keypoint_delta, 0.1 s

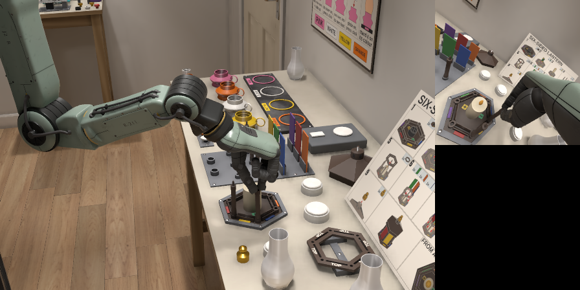R 69 602 937, 9 100 0, 99 -9 11, 0, tips 18 42 148, 23 62 150, 8 52 77, -13 50 69. Base. Camera 1556, -2 47 88, 100 3 0

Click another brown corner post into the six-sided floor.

R498499500t500499500i499501501m500500500r500500500 B500500500
